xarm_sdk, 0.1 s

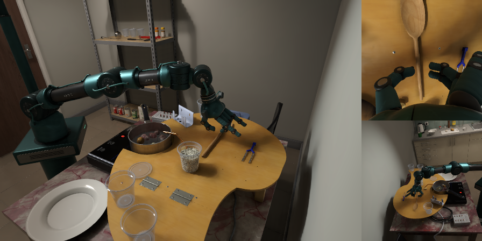R 792 -385 155, 26 -8 -96, 65 -72 24, 28, tips 0 -24 129, 35 103 129, 12 22 131, -12 22 131, -35 103 129. Camera 468 -1109 634, 19 86 -48, 97 -24 -5
arm.set_servo_cartesian([791.8, -384.9, 155.4, 166.0, -8.0, 44.0])
arm.set_gripper_position(191)
arm.move_thumb(0.0, -24.2, 128.6)
arm.move_index(34.5, 102.5, 129.3)
arm.move_middle(11.5, 22.3, 130.9)
arm.move_ring(-11.5, 22.3, 130.9)
arm.move_little(-34.5, 102.5, 129.3)

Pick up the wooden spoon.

arm.set_servo_cartesian([791.3, -385.3, 155.5, 166.0, -8.0, 44.1])
arm.set_gripper_position(188)
arm.move_thumb(0.0, -24.5, 128.7)
arm.move_index(34.5, 102.8, 129.1)
arm.move_middle(11.5, 22.3, 131.0)
arm.move_ring(-11.5, 22.3, 131.0)
arm.move_little(-34.5, 102.8, 129.1)
